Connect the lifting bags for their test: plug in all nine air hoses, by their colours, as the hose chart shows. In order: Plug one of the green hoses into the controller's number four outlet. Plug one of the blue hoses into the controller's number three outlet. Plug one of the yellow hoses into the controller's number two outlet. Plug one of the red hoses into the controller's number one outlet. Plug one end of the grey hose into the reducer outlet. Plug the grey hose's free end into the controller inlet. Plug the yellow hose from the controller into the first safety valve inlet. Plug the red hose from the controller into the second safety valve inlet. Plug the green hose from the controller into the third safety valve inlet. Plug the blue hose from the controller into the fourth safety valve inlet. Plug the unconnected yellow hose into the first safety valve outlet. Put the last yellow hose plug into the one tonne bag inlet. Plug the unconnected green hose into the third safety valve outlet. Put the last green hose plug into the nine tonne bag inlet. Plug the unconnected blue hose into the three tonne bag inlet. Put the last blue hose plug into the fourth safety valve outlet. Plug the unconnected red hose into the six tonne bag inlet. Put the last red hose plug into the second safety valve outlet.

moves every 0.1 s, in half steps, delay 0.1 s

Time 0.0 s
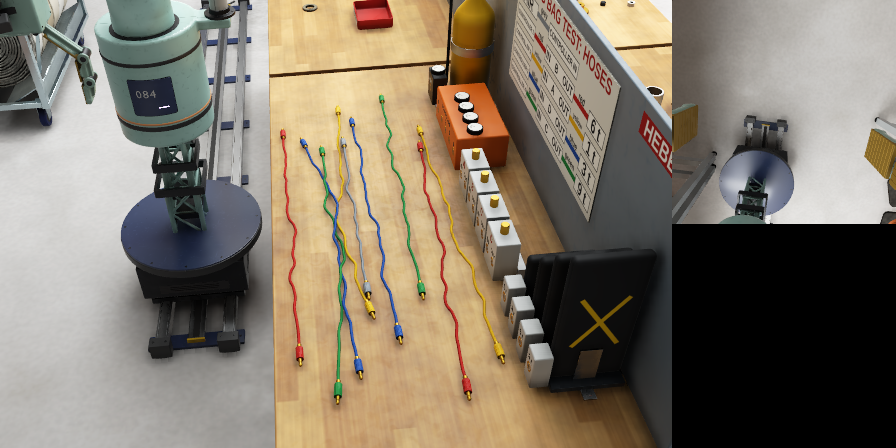C541 R344682558500600500400500492176e347533657

hold
B501500503
B503500510
B505500520
B508500530
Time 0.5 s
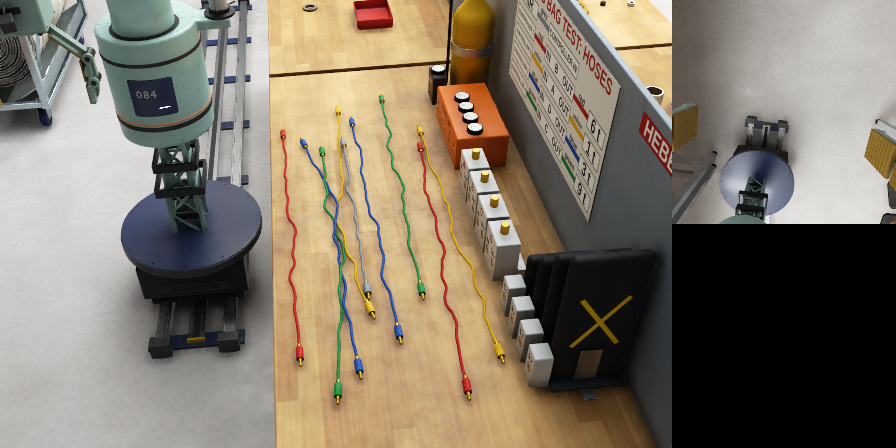C541 R347682558500600500401500490176e348533657

B510500540
B513499548
B515498556
B517498563
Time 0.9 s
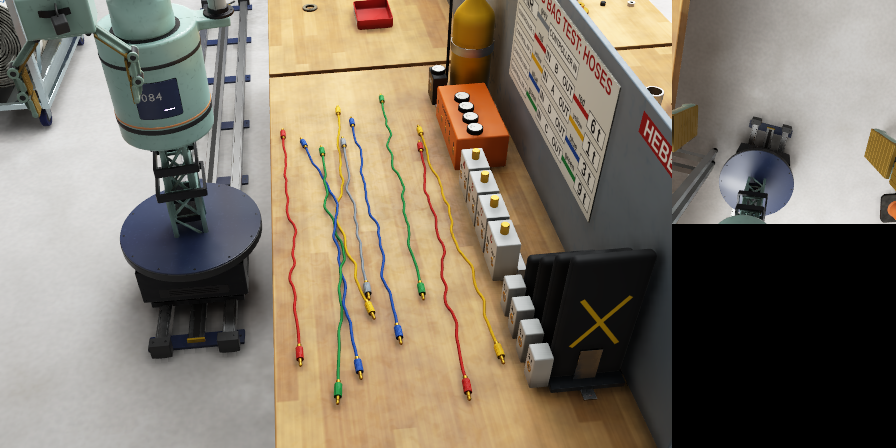C541 R371682554500600500403500477176e358533653

B519497569
B520495573
B521494576
B521493579
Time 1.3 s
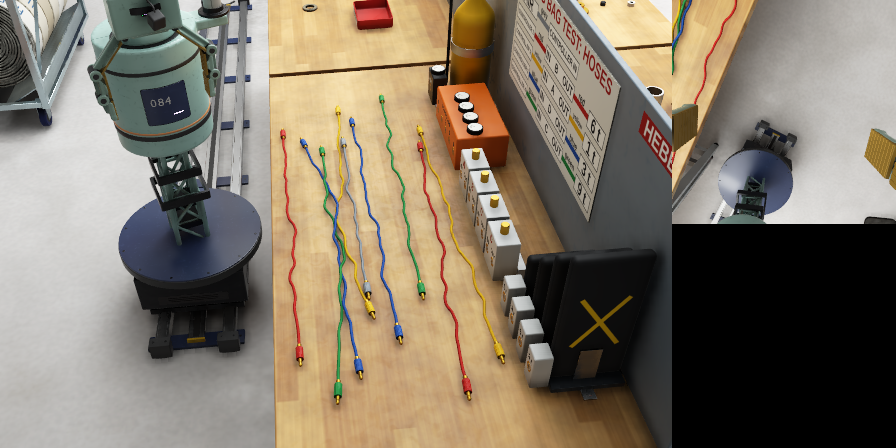C541 R409682554499600500410499457176e375533648

B521491580
B520490580
B519489578
B518489575
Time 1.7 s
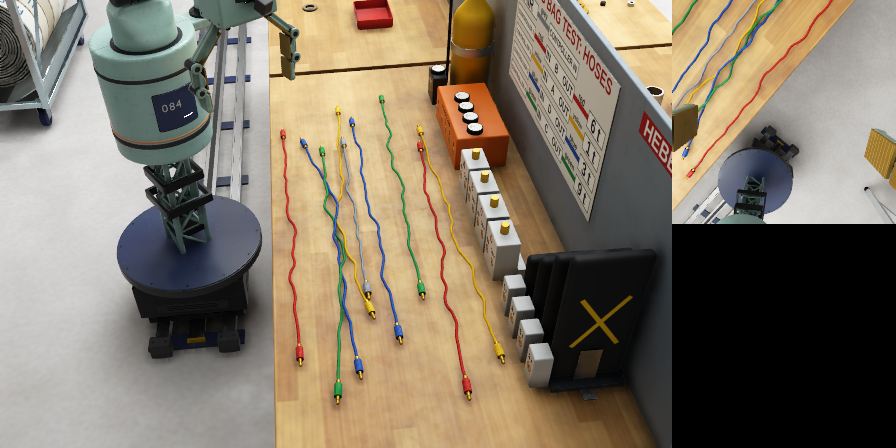C541 R454682565499600500425499434176e398533647

B516489570
B514488565
B512489559
B510490551
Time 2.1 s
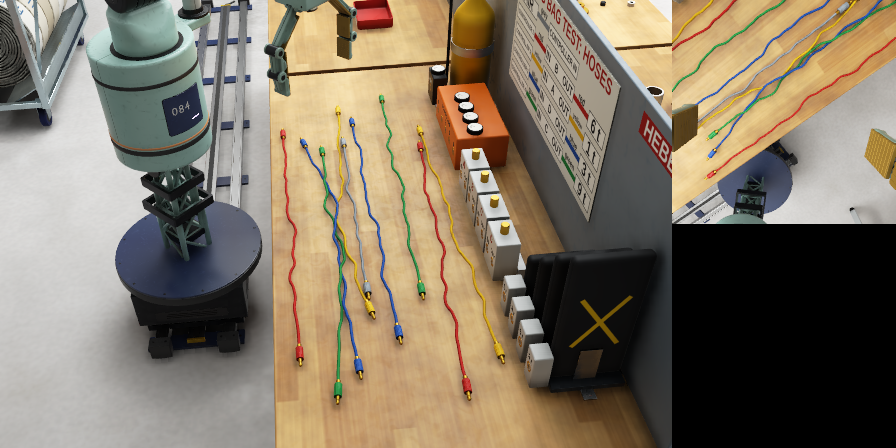C541 R479682579499600499438499422176e409533649

B507492542
B505494534
B504495524
B502497514
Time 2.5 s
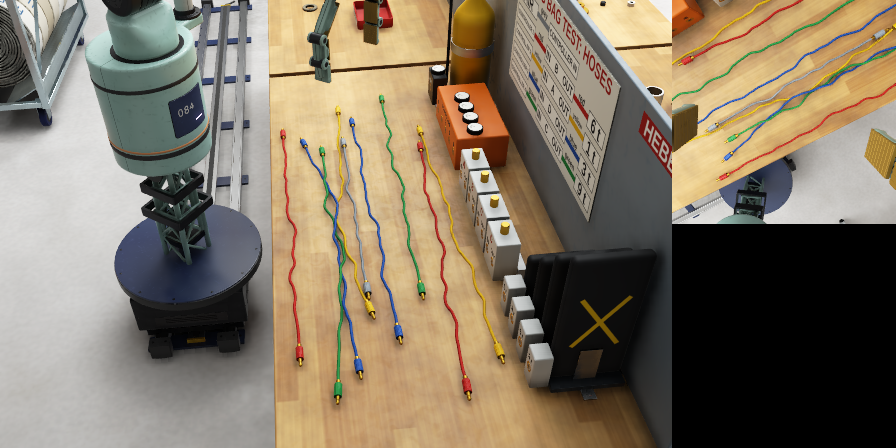C541 R495682591499600499448499415176e417533652

hold
hold
hold
hold
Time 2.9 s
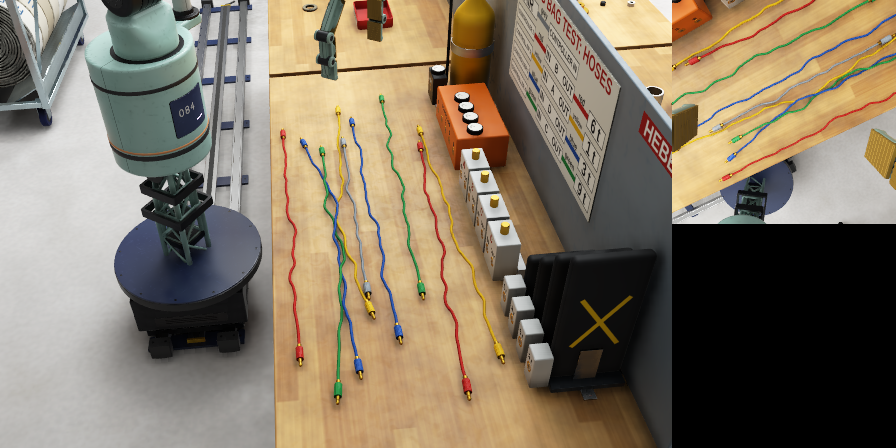C541 R496682593500600500449500414176e418533653

hold
R500502500
R500510500e500510500
R500524500e500524500
R500536500e500536500
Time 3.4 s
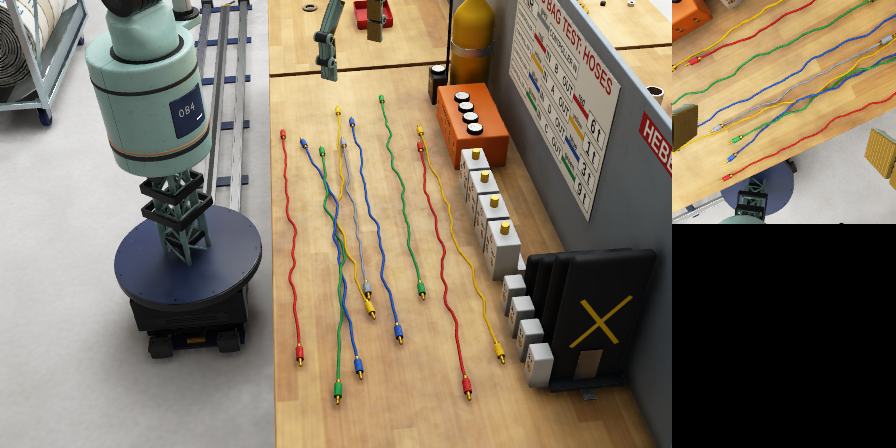C541 R496683593500600500449500414176e417533652

R500546500e504542499
R500550500e504544499
R502548499e502544499
R500542500e500542500
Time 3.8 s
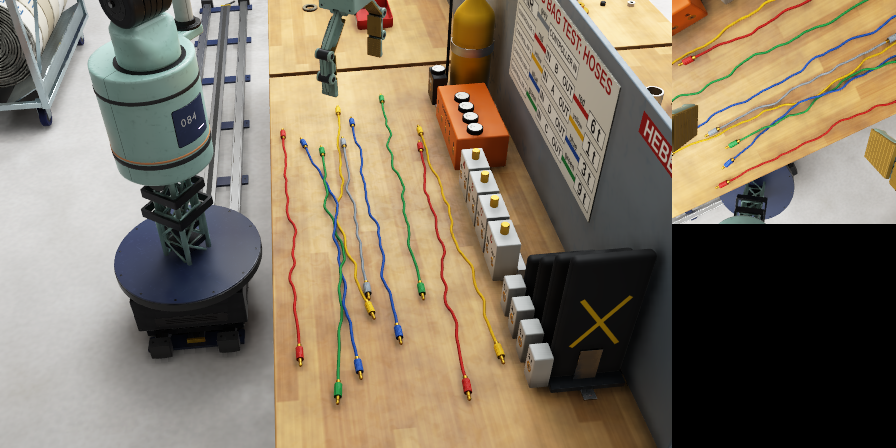C541 R496692593500600500449500414176e418542652

R500540500e498540501
R500542500e500540500
R500540500e500540500
R500536500e499538502
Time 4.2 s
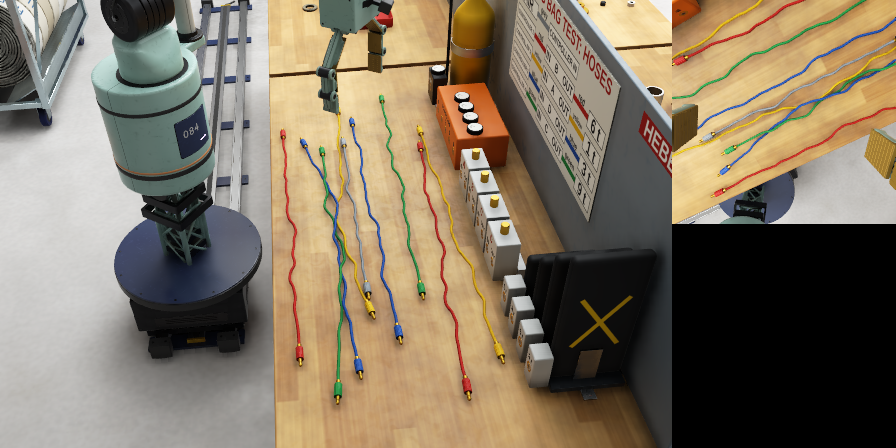C541 R496702593500600500449500414176e418551652

R500538500e499540502
R500542500e500542500
R500538500e499540502
R500526500e495536504
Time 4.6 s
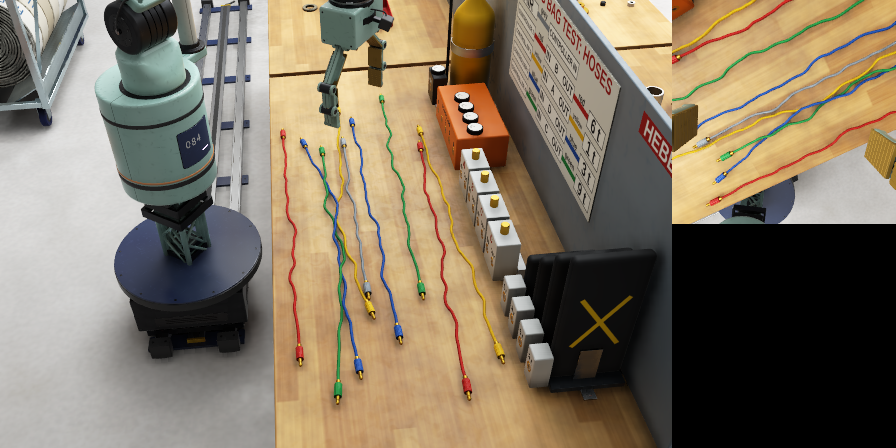C541 R496711593500600500449500414176e418560652

hold
R500502500
hold
hold
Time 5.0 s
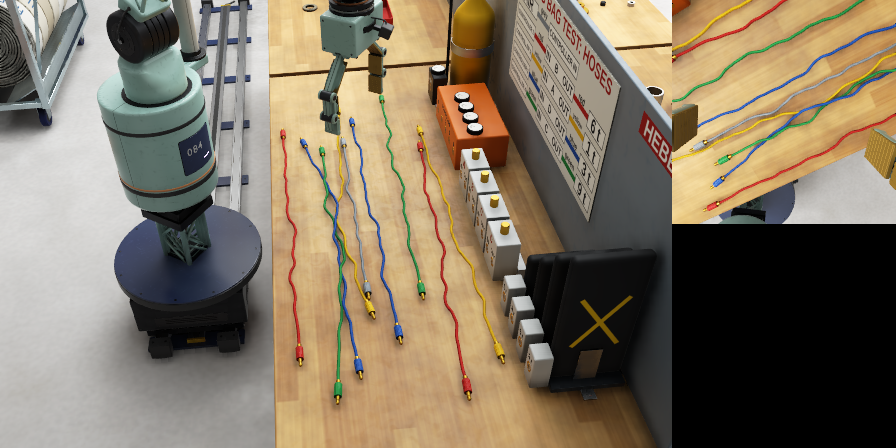C541 R496714593500600500449500414176e417565653

hold
R504504520500492500460
R508510541500484500460
R512512553499474498460
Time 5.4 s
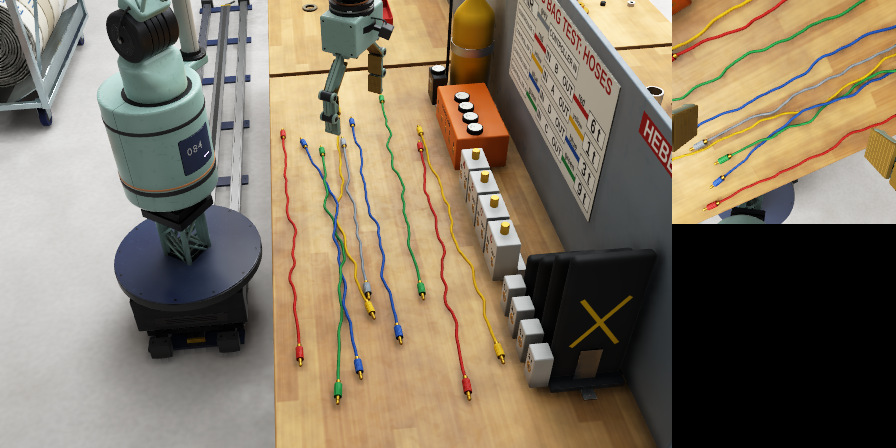C541 R496714594500600500451500413176e418565653

R510512553501464498500
R511512555503462497460
R511512555505464496460
R512512553505462496460
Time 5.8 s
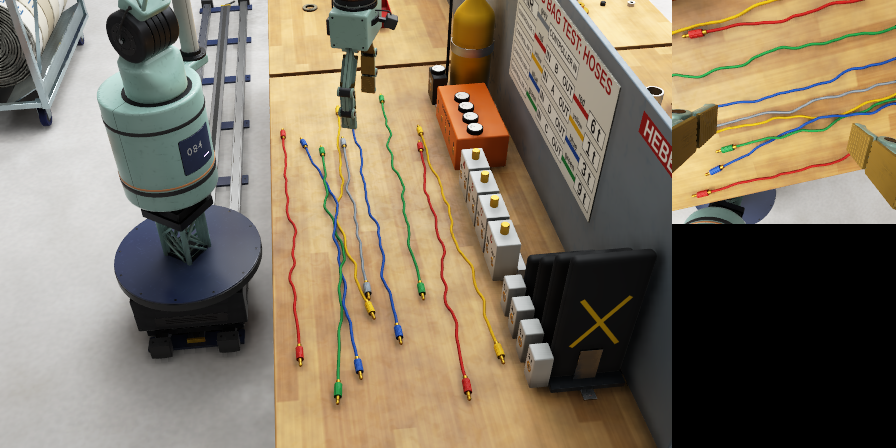C541 R499717606501600500474500403138e418563658

R512512553503462497460
R513512555503462497460
R511510555505462496460
R510510553505464496460
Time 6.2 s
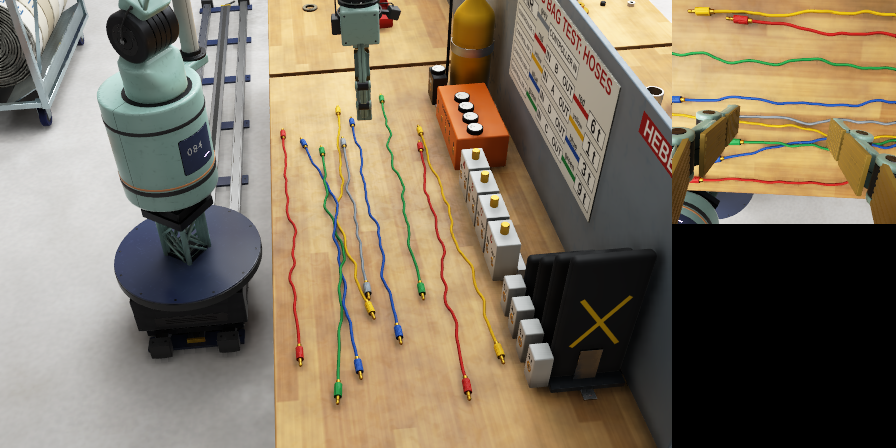C541 R502720618502600502503502400095e419563663

R512512553503464497460
R510512553503462497462
R510512553504462499500
R510510553505462496500
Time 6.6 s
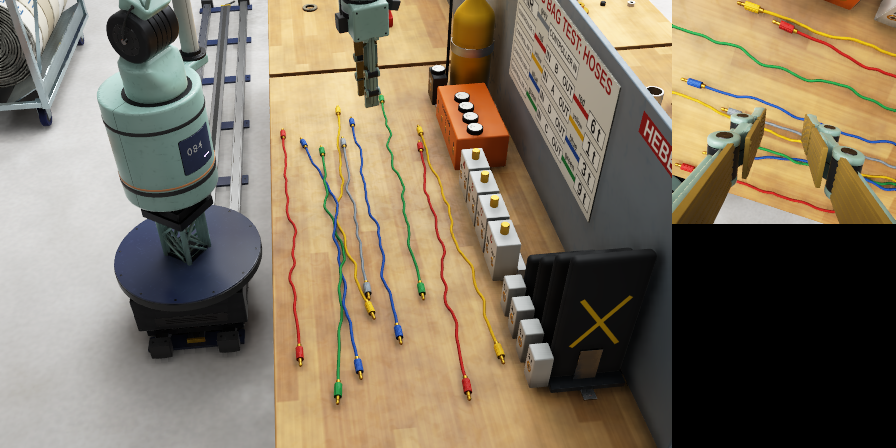C541 R504722629503600504532503405037e420562667

R513512555505462496500
R512512553503464497500
R513514555503462497500
R510512553506462498500
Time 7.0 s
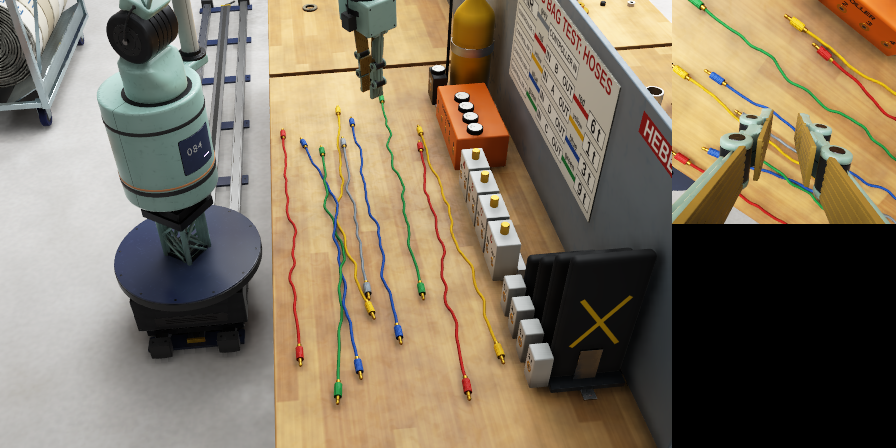C541 R507725641503600506558503418028e422562670

R510510553506462498500
R512512553503462497500
R510510553503464497500
R510510547505466496500
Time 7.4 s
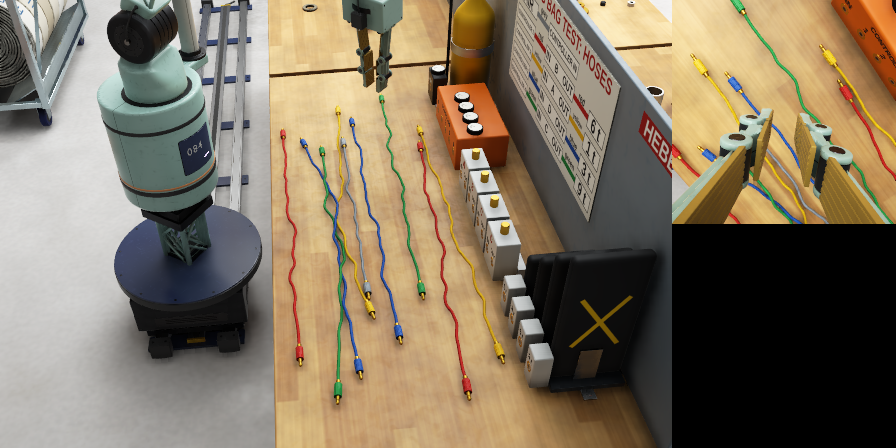C541 R509727653502600509579503439028e425563674

R508508539505470496500
R506506525503478497500
R505504515502486499500
hold
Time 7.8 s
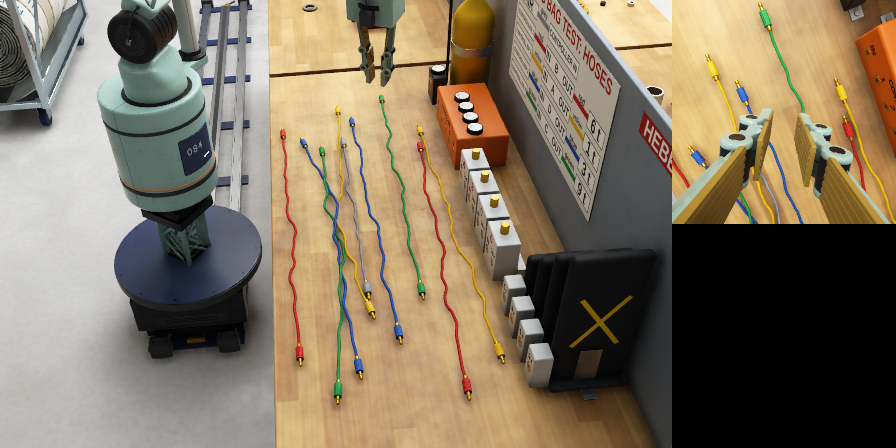C541 R511729662502599511591503458028e427564677

R501500502
hold
hold
R501512518502492499500
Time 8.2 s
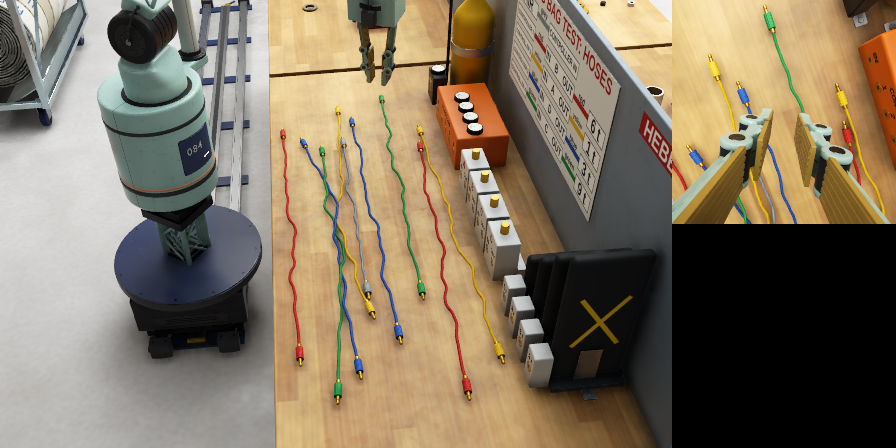C541 R511729663502599511592503461028e428564677

R503524539501484498500
R505536557499482498500
R502538568502484499500
R506542574501484498500
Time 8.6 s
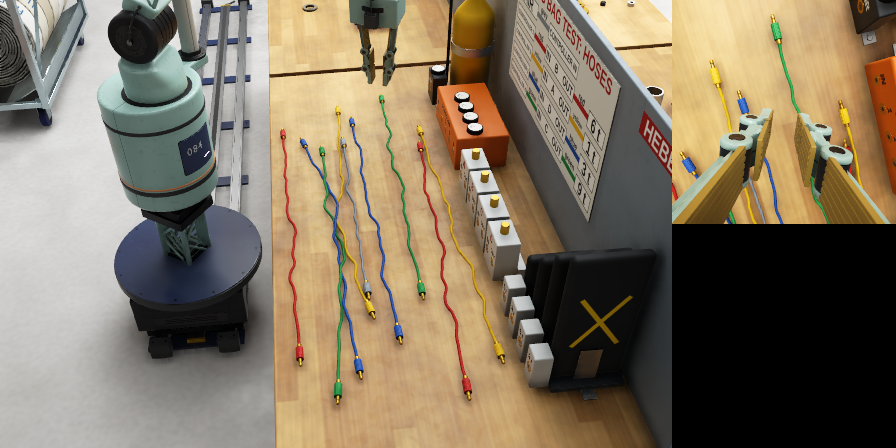C541 R512734670501599512595503469028e431565680

R506544574501482498500
R506544575503482497500
R506544574504482499500
R505540572504482499500
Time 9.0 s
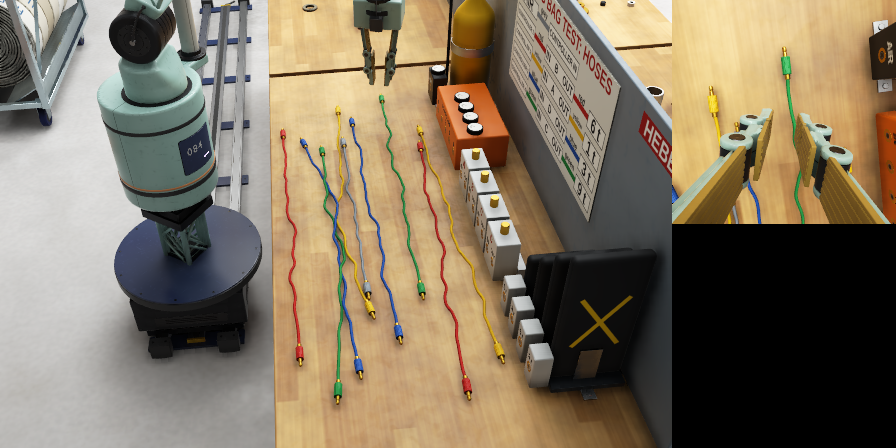C541 R514745688500599512599502484028e441570688

R506540567503482497500
R502532556503482497500
R502524541503484497500
R501514525504486499500
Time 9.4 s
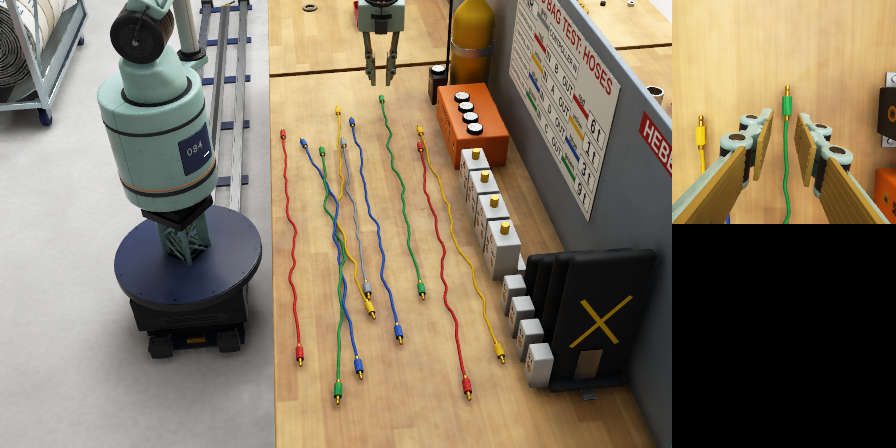C541 R515752701499599512600501496028e446573693

R502506512504490499500
R501502504504494499500
hold
hold
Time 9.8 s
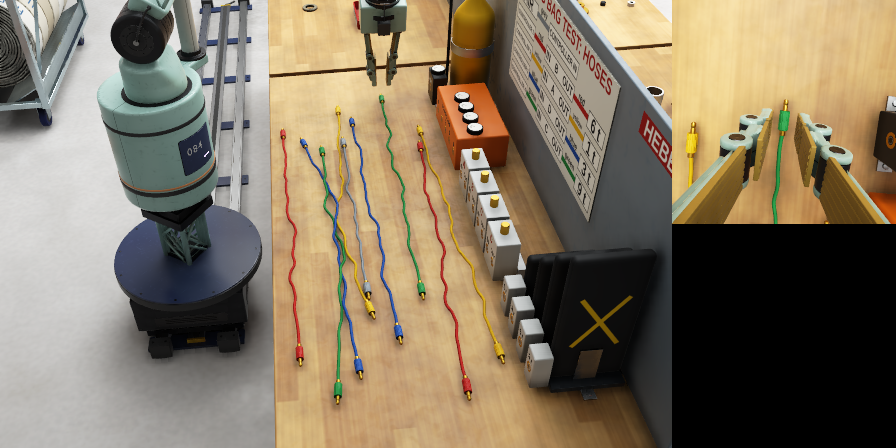C541 R515754704499599513600501505028e448574695

hold
R500520494
R501538489500498500500
R501546491
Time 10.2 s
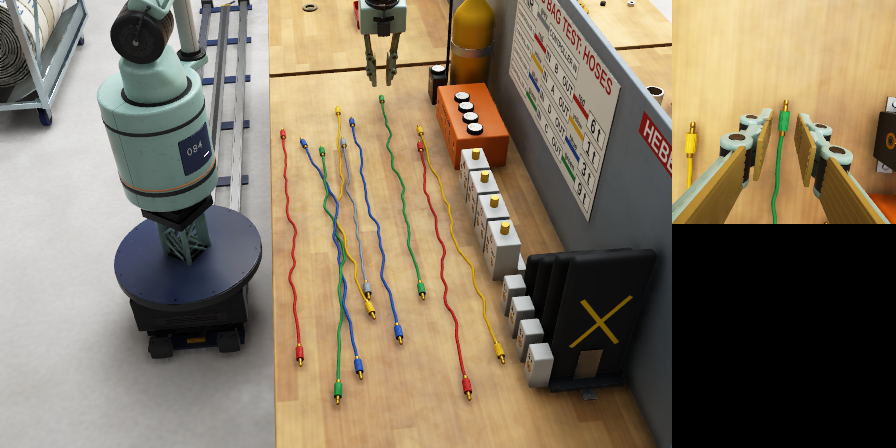C541 R515755704499599514600500505028e449575694

R500540494499498498500
R501536496
R499530498
R500520500
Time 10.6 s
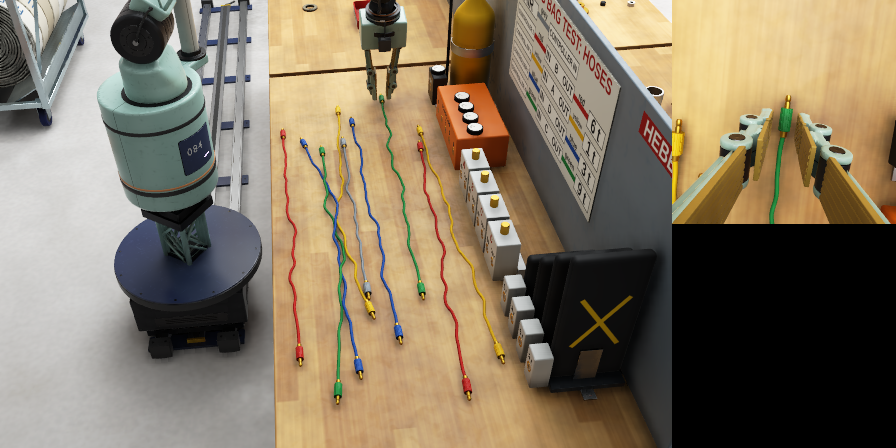C541 R515765702499599514600500506028e456580693

R500512500
R500504500
hold
hold
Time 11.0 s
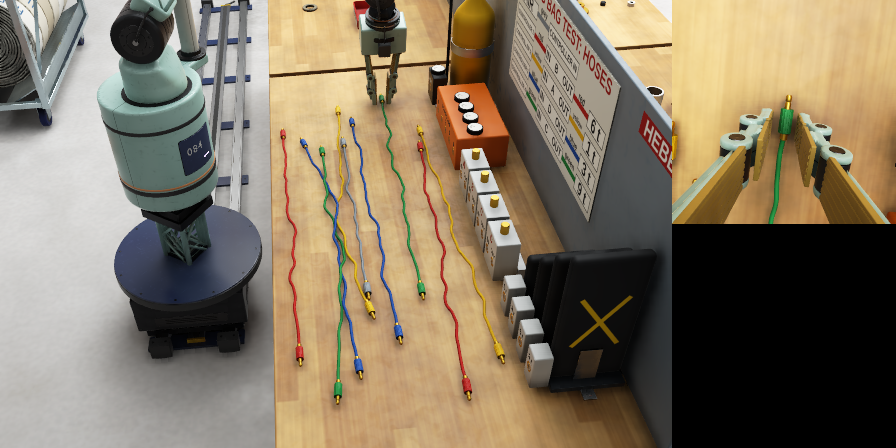C541 R515768702499599514600500506028e458581693

R500500500500500500472
hold
hold
hold
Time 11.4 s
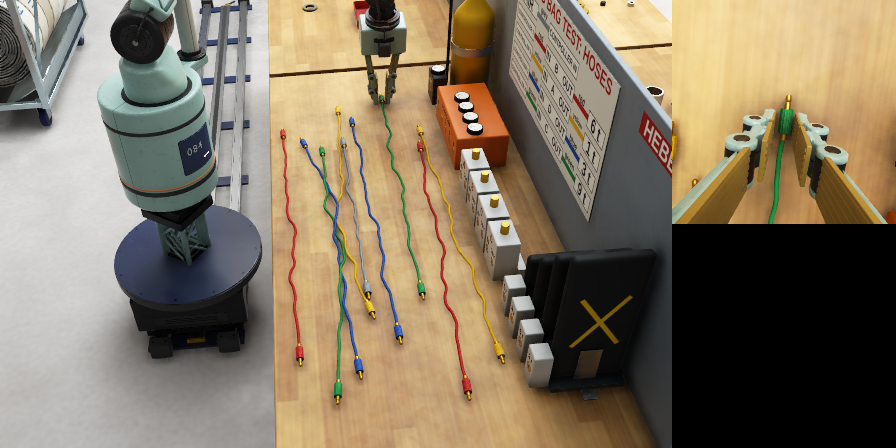C541 R515768702499599514600500506015e458581693

hold
hold
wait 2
R500478500500504500500
R499456496500508500500
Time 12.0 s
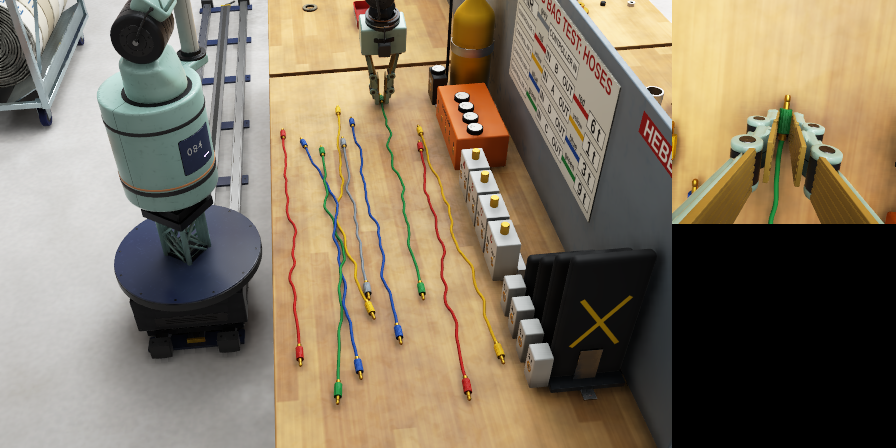C541 R515768702499599514600500506014e458581693

R492438480500518500500
R490438459501528502500
R481452437501532502500
R478476421501534502500
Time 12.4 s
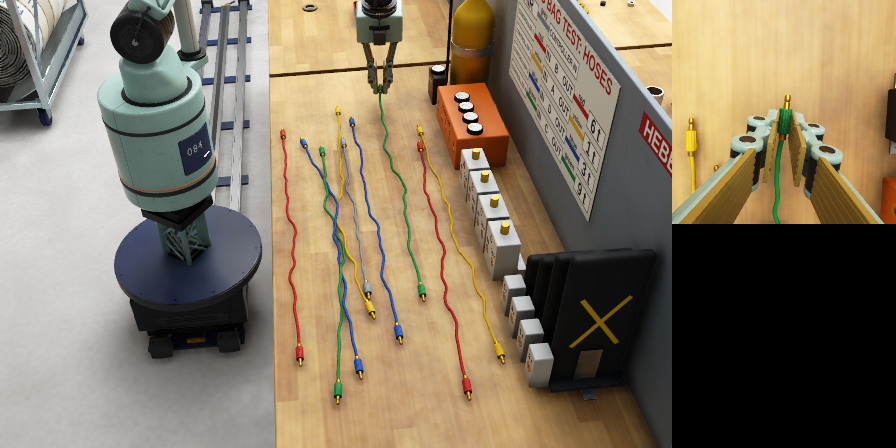C541 R514756698502599514600499493014e448574691

R476492413499536502500
R475498411499538502500
R479504410496538501500
R487504408496536501500
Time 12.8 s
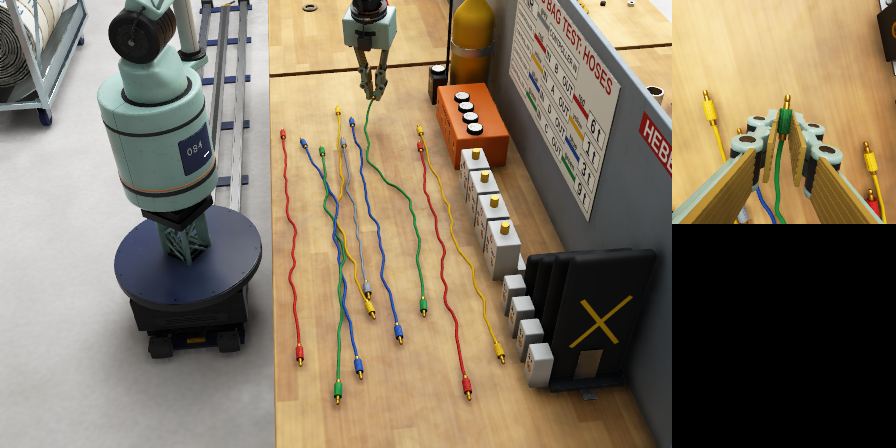C541 R509753680505599515594500466014e441570680

R500502410496536501500
R511502411495536504500
R526502413495536504500
R539504417496536501500
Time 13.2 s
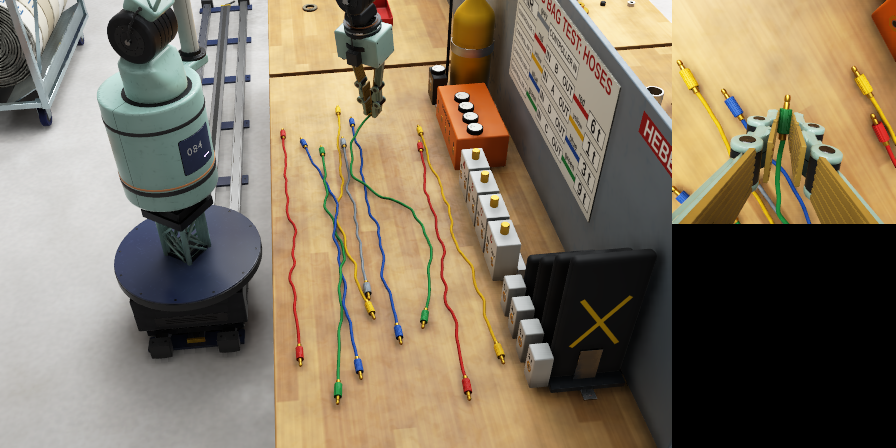C541 R508753658508599513579501438014e440572668

R549504422496538499500
R554504425496538499500
R558504428496536499500
R562506429495536497500
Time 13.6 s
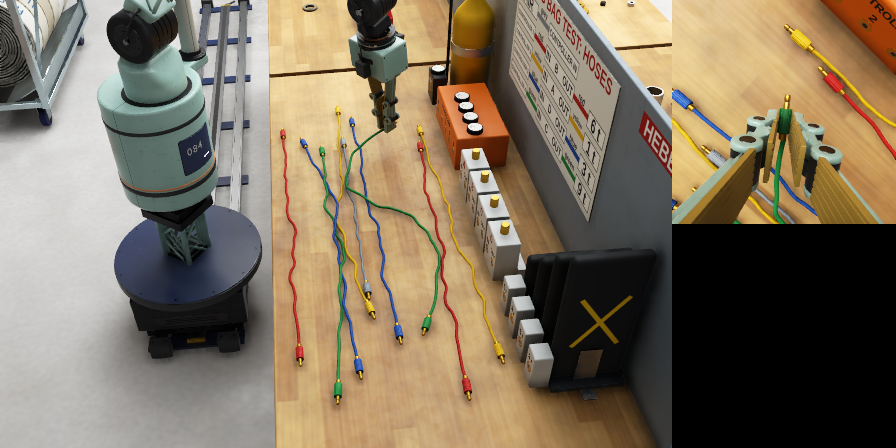C541 R517753642510599510561502421014e443576661

R566508434495538497500
R570512441495538497500
R571518458497536497500
R569524473497536497500
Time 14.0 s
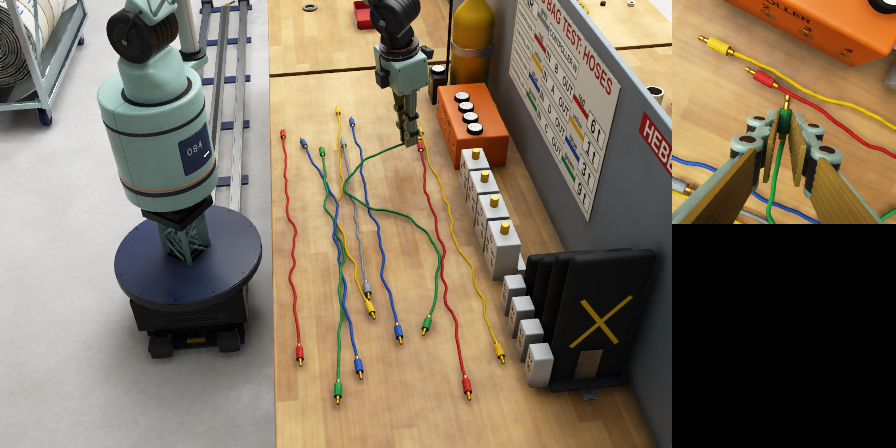C541 R531755628511599506536502407014e451582655

R555524489497532497500
R540518500497526497500
R525510505497518497500
R514506504497510497500
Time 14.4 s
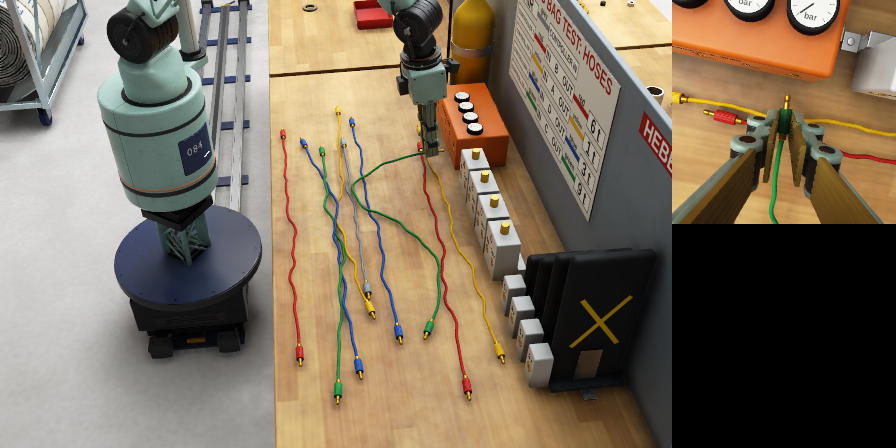C541 R542759624512599503513501401014e458589654

R507504502499504498500
hold
hold
hold
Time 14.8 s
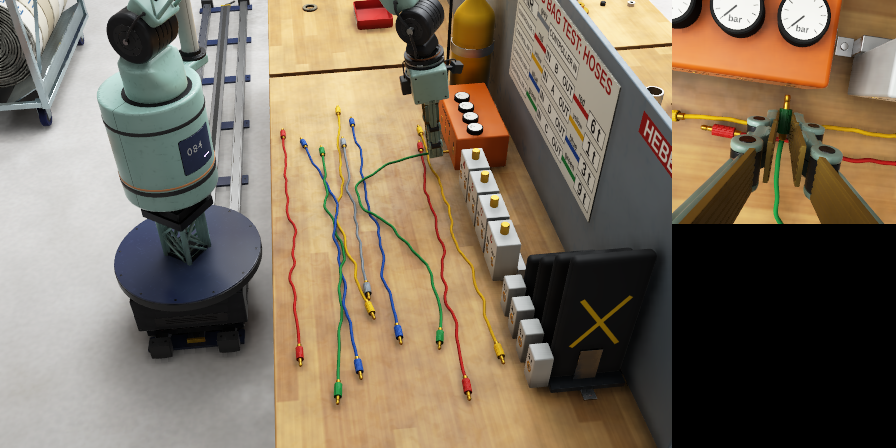C541 R544760624513599501508500400014e459589655

hold
hold
R509500501
R515500502
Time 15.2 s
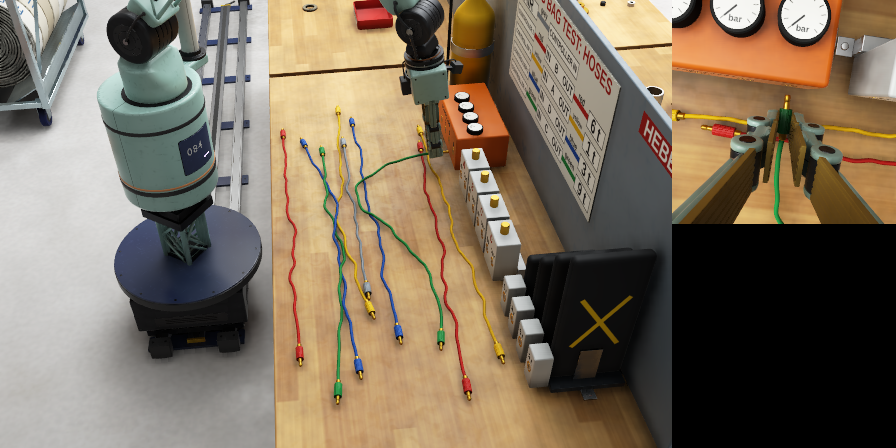C541 R544760624514599501508500400014e459589654

R520500502
R521500502
R521500502
R525500505499500498500
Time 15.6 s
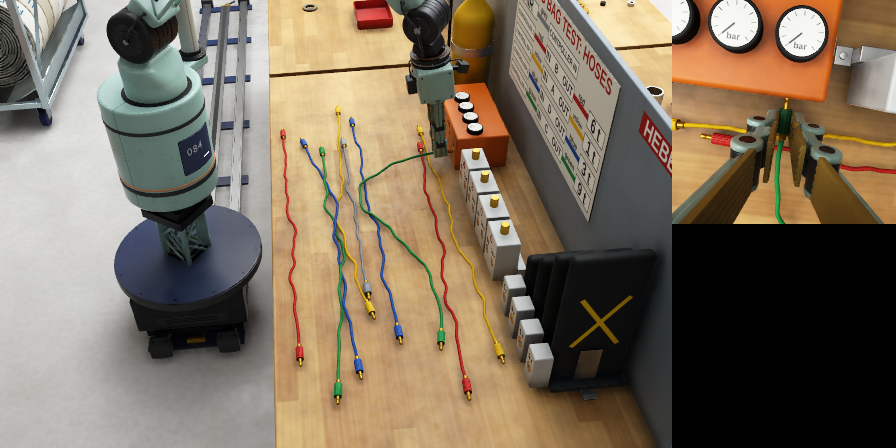C541 R548760625513599501508500400014e462591655

R526502504
R526502504
hold
hold
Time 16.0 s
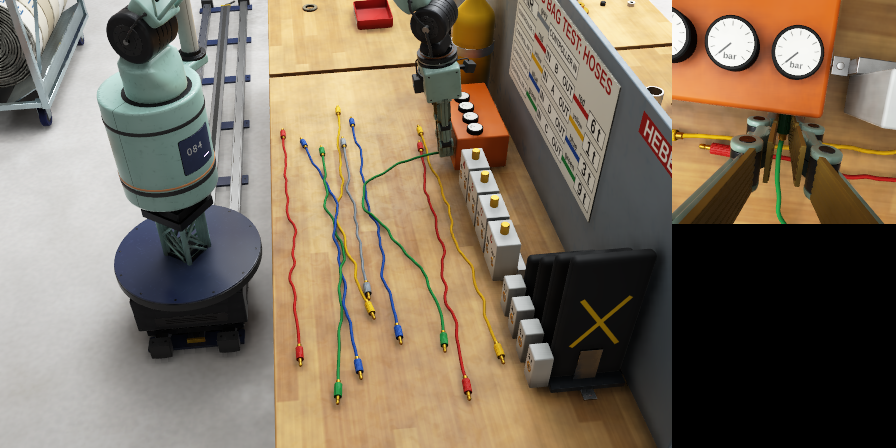C541 R551760625511599501508500400014e464593655

R507502502
R501502502
R498500501
R496500501
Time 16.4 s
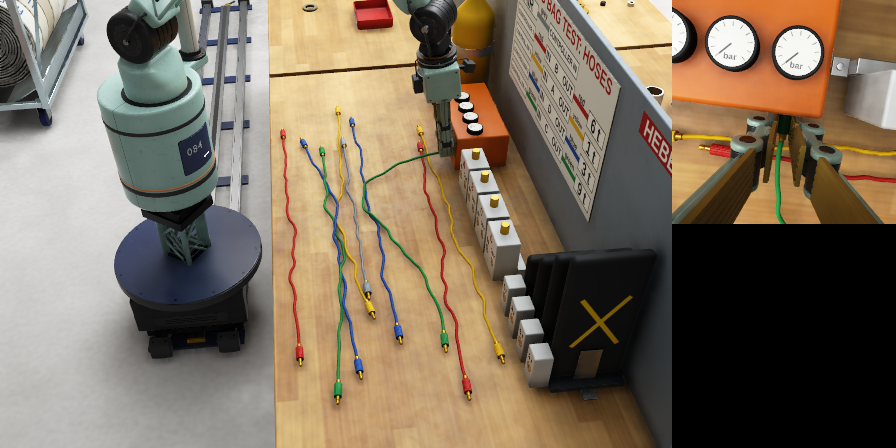C541 R551760625513599501508500400013e463592655

R497500503
hold
hold
R497500503500498500515
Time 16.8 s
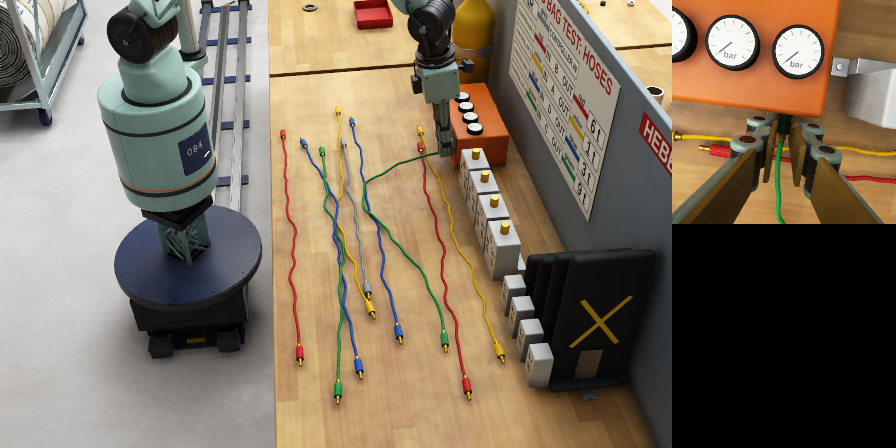C541 R551760625514599501508499400013e463592655

hold
hold
hold
hold
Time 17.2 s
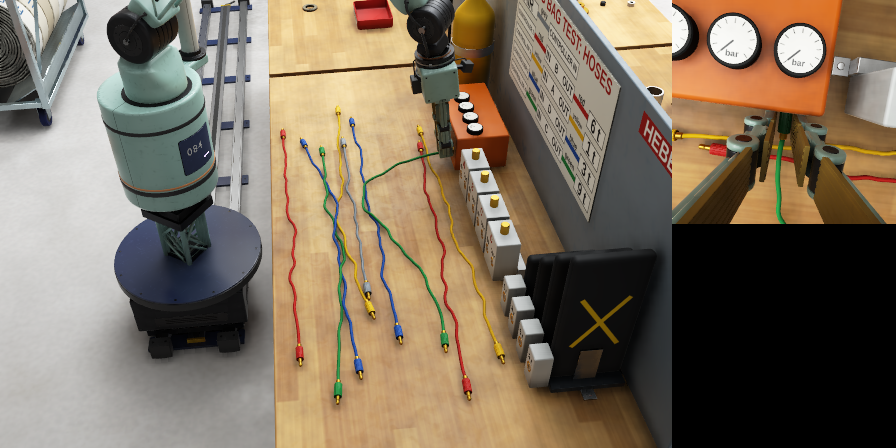C541 R550760625514599500508499400025e463592655

hold
R496490499
R487470500
R476456503500494500500
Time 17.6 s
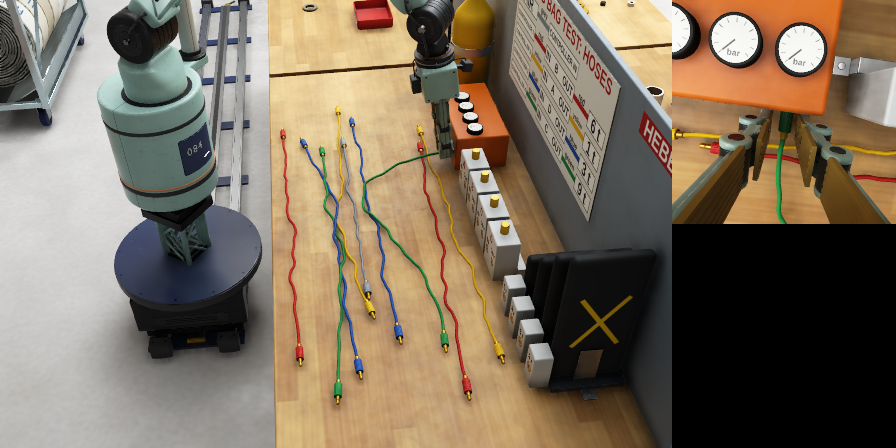C541 R550760625514599501508499400029e462591656

R466454510501482502500
R458464521501472502500
R454476533502466501500
R452488540502462501500
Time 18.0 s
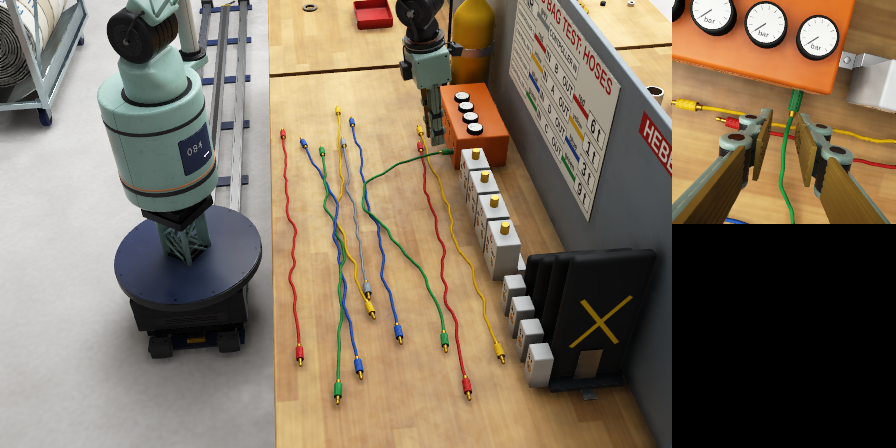C541 R543750628514599502521499402029e454584658

R452498542501462502500
R453502544501462502500
R453506544501462504500
R453506544503462503500
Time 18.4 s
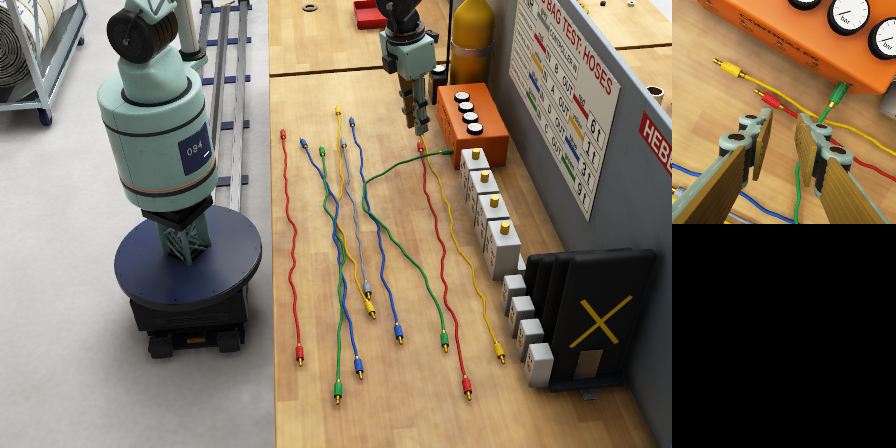C541 R533749637513599505548498412029e448578662

R453506546503462503500
R453506546503460503500
R453506546501460502500
R453506544501462502500
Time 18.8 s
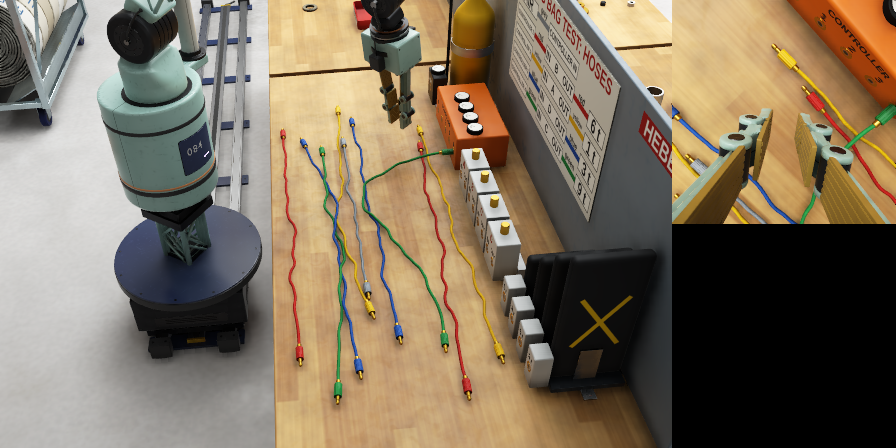C541 R523750647510599509571499430029e444575665

R453506546503464503500
R455508543503462503500
R453506544502462501500
R453506544501462502500
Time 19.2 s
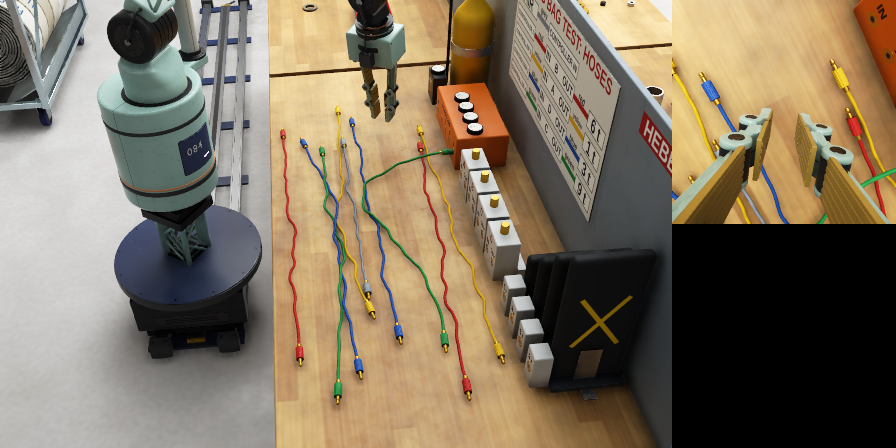C541 R512752656507599511588499453029e441572669

R453506546501462504500
R453508546503462503500
R453506544503462503500
R458504540502464501500
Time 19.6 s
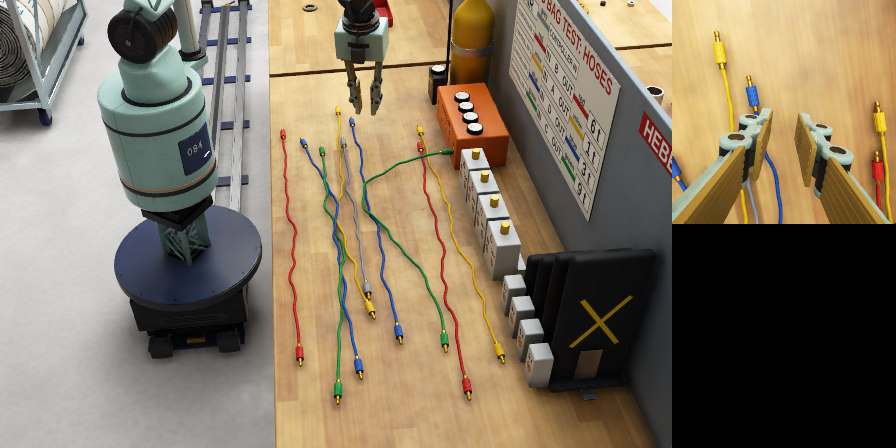C541 R502753666503599513598499481029e439570674

R467506535501466502500
R474504525501474502500
R484502515503482503500
R492500507503490503500
